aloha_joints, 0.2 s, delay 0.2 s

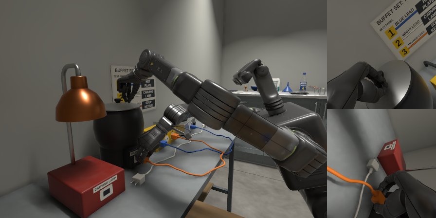R joints 127 -6 -92 70 71 -56 4, 650 193 49, 46 -15 -87, 31 95 0, 24, tips 14 25 124, 22 64 125, 5 64 125, -10 43 56, -22 41 51. L joints 150 32 -96 68 96 -58 20, 740 147 290, 32 -13 -94, -87 34 -34, 0, tips 15 -42 124, 24 -50 125, 6 -50 125, -10 -42 60, -22 -40 55. Torso joints 51. Base. Camera 332 819 379, 34 -93 -17, -94 -34 -2
[2.610, 0.558, -1.681, 1.188, 1.678, -1.011, 0.341, 0.00, 0.015, -0.042, 0.124, 0.024, -0.050, 0.125, 0.006, -0.050, 0.125, -0.010, -0.042, 0.060, -0.022, -0.040, 0.055, 2.208, -0.101, -1.610, 1.222, 1.243, -0.973, 0.066, 0.25, 0.014, 0.025, 0.124, 0.022, 0.064, 0.125, 0.005, 0.064, 0.125, -0.010, 0.043, 0.056, -0.022, 0.041, 0.051, 0.051, 0.000, 0.000, 0.000]

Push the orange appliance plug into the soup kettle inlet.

[2.609, 0.556, -1.681, 1.184, 1.678, -1.011, 0.339, 0.00, 0.015, -0.045, 0.123, 0.023, -0.048, 0.124, 0.006, -0.048, 0.124, -0.010, -0.042, 0.059, -0.021, -0.040, 0.054, 2.197, -0.088, -1.601, 1.205, 1.265, -0.960, 0.007, 0.09, 0.020, 0.062, 0.109, 0.020, 0.041, 0.115, 0.005, 0.049, 0.119, -0.011, 0.042, 0.056, -0.021, 0.041, 0.051, 0.051, 0.000, 0.000, 0.000]
